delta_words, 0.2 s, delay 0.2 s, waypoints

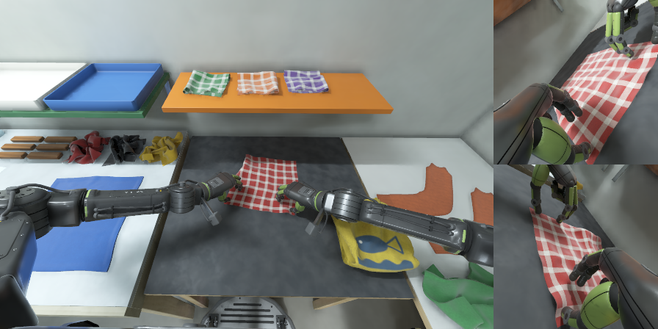R 139 589 331, -15 97 18, -66 -24 72, 37, tips 14 22 124, 23 74 125, 6 74 125, -9 41 66, -21 39 60. L -51 586 374, 22 94 25, -64 33 -69, 38, tips 15 -22 125, 24 -74 125, 6 -74 125, -10 -40 67, -21 -39 60. Base. Camera 610, 0 75 66, 100 0 0

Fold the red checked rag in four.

R left 7 down 3 near 18 tipaway 0 open 4t503495500m500500500r500500498l500500499 L left 11 down 1 near 27 tipaway 0 open 3t501504500i500500500m500500500r500500499l500500500 B499500500
